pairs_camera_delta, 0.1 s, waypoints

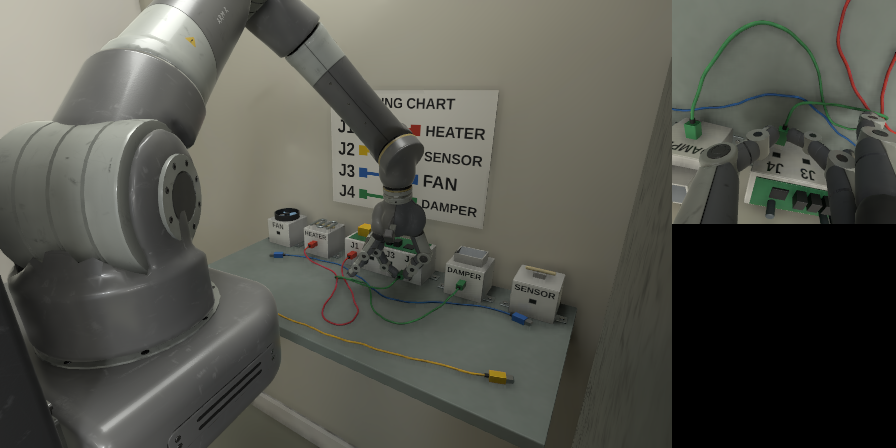R 144 103 883, 10 89 45, -92 -9 38, 9, tips 0 -18 175, 30 105 172, 0 14 177, -30 96 176. Base. Camera 467, -2 -94 -35

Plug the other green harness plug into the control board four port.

position x=+5 y=-3 z=+10 rotation rx=-0.4 ry=+1.4 rz=-2.4 grip=-9 thumb thumb_x=+0 thumb_y=+26 thumb_z=-13 index index_x=+0 index_y=+3 index_z=-2 middle middle_x=+0 middle_y=-35 middle_z=-21 ring ring_x=+0 ring_y=+0 ring_z=+0 | base forward=+0 left=+0 turn_left=+0.0
